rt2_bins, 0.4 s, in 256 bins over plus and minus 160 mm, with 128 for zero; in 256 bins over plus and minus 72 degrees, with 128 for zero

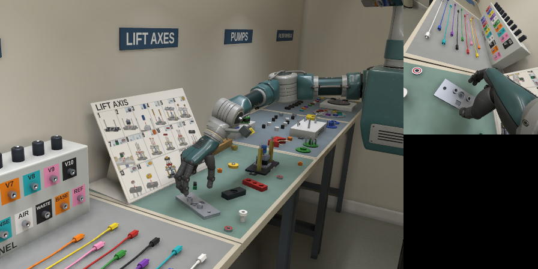R 480 326 62, -1 0 -100, 45 89 0, 68, tips 15 5 125, 23 88 126, 7 88 126, -10 40 66, -22 39 59. Base. Camera -11 1234 504, 45 -85 -27, -87 -48 5

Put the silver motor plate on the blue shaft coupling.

0 127 126 118 128 128 128 75 128 128 128 128 128 128 128 128 128 128 128 128 128 128 128 128 128 128
